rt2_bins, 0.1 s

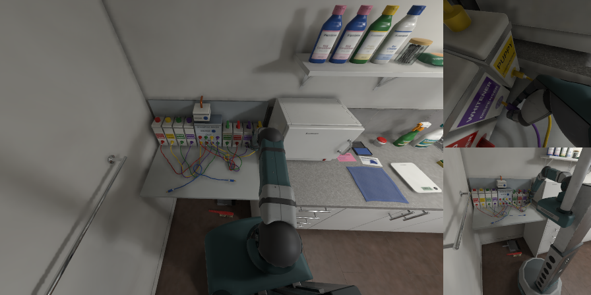R 744 -174 903, 64 42 -64, -9 -79 -61, 3, tips 16 34 124, 16 59 125, 6 46 62. Base. Head -10 49. Camera 17 160 1790, 64 -11 -76, -17 -99 0

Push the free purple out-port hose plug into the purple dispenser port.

0 128 129 128 128 128 128 255 128 128 128 128 128 128 128 128 128 128 128 128 128 128
